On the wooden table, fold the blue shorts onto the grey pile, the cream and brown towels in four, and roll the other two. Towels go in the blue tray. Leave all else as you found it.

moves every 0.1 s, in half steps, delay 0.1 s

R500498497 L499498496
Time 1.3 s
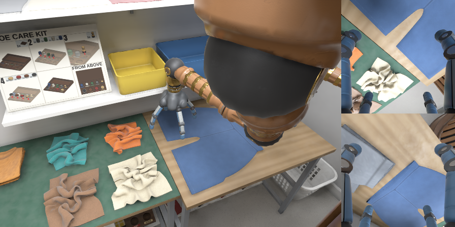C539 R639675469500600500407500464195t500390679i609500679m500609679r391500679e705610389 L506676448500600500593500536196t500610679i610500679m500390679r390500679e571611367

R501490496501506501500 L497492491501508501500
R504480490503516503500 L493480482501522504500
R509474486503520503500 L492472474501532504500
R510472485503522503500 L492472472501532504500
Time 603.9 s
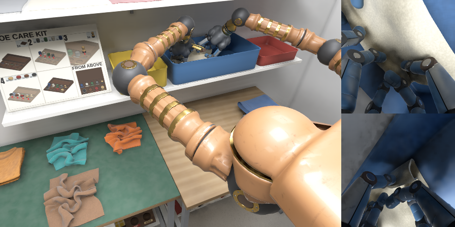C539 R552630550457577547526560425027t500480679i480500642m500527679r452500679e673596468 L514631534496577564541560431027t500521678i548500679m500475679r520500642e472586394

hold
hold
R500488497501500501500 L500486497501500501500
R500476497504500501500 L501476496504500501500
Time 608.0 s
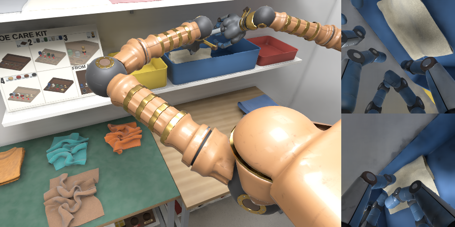C539 R559602530448551569517585450027t500480679i480500642m500527679r452500679e695591463 L521603514488550586531584456028t500522678i548500679m500475679r520500642e460576376

R515492461 L513494462
R512494463 L513496465497500500500
R512496466e507490496 L513496465
R513490462503500500500 L515490461504500501500
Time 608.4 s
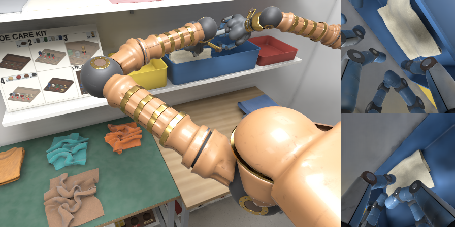C539 R562600522448551568517584449027t500480679i480500642m500527679r452500679e699590462 L525602506488551585532583455028t500522678i548500679m500475679r520500642e458574373

R515484455508500503500 L516484456511500503500
R516484454513500504500 L515484455513500504500e490500484
R516484456513500504500 L516484456511500506500e493496487
R516484456 L516484456506500503500e497490489
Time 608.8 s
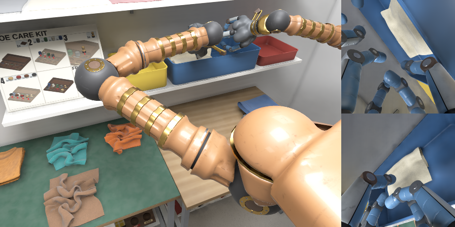C539 R566598513447546571515588454027t500480679i480500642m500527679r452500679e704589460 L528599497487545588530587460028t500522678i548500679m500475679r520500642e456573369

R516484456 L515484458
R513484456499500499500 L515482458497500500500
R513484459497500497500 L516484459
R509488475 L509490475
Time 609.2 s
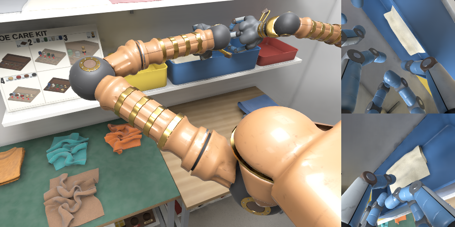C539 R569594504447544572514589457027t500480679i480500642m500527679r452500679e708587458 L531596488487543589529588462028t500522678i548500679m500475679r520500642e455570366

R503496492 L503496492
hold
L500500500
hold
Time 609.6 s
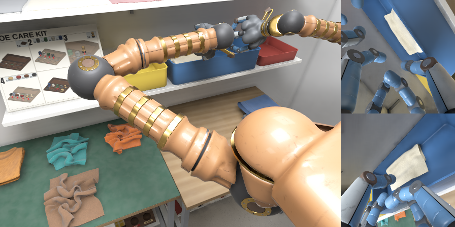C539 R570593501447545572515588456027t500480679i480500642m500527679r452500679e708586458 L532595485487544589529588461028t500522678i548500679m500475679r520500642e455569365

hold
R501496496
R501496496 L501496496
Le501496501
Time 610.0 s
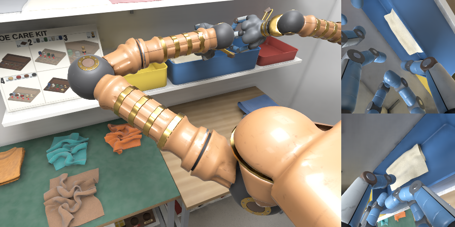C539 R570593501447545572515588456027t500480679i480500642m500527679r452500679e708586458 L532595485487544589529588461028t500522678i548500679m500475679r520500642e455569365

R500498497 L500498497
hold
hold
Lt500510498m500507500
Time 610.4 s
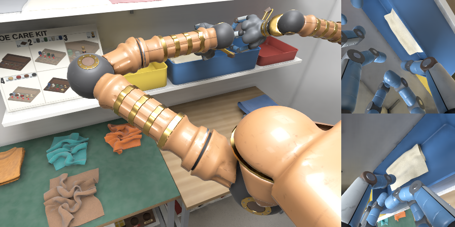C539 R570593501447545572515588456027t500480679i480500642m500527679r452500679e708585458 L532595485486544589529588461028t500522678i548500679m500475679r520500642e455568365

hold
Lt500512499m500507500
Lt500516502m500507499
Lm500507499
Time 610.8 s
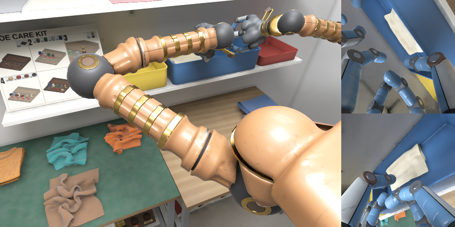C539 R570593501447545572515588456027t500480679i480500642m500527679r452500679e708585458 L532594485487544589529588461033t500534677i548500679m500482679r520500642e455568365

Lm500507499
Lm500507499
Lm500504500
hold
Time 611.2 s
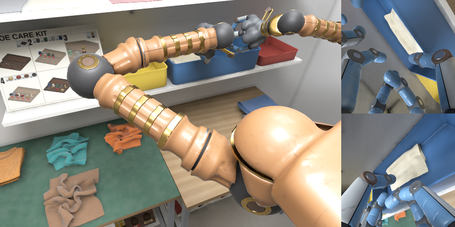C539 R570593501447545572515588456027t500480679i480500642m500527679r452500679e708585458 L532594485487544589529588461036t500545679i548500679m500489678r520500642e455568365

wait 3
L500500497
hold
hold
L501498499
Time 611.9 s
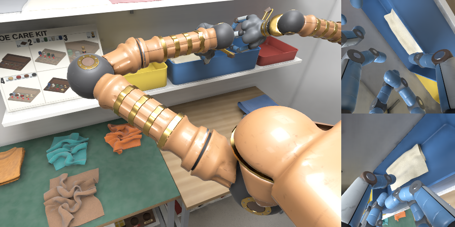C539 R570593501447545572515588456027t500480679i480500642m500527679r452500679e708585458 L532595485487544589529588461035t500545679i548500679m500491679r520500642e455568365

hold
Rt500509500m500507499
hold
Rt500509500m500507499
Rm500509500
Rm500510501
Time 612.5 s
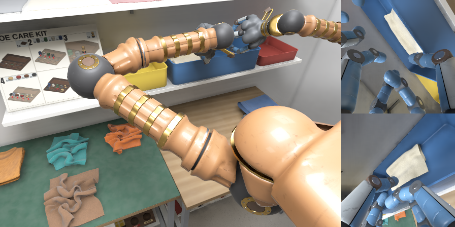C539 R570593501447545572515588456025t500489679i480500642m500533678r452500679e708585458 L532595485487544589529588461035t500545679i548500679m500491679r520500642e455569365

Rm500510501
hold
hold
hold
